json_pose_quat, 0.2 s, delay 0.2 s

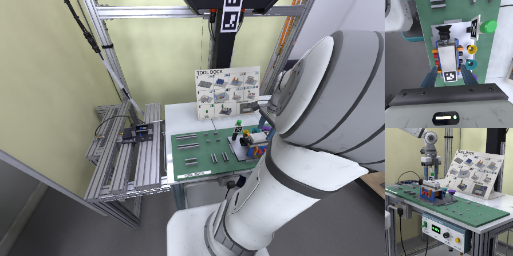R 353 -242 147, 0 -4 -100, 100 0 0, 58. Camera 4 137 562, 71 -12 -69, -16 -99 0
{"arm": {"position": [0.353, -0.242, 0.147], "rotation": [0.012, 0.706, 0.708, -0.013], "gripper": 0.058}}

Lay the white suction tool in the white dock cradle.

{"arm": {"position": [0.353, -0.242, 0.214], "rotation": [0.011, 0.706, 0.708, -0.010], "gripper": 0.098}}
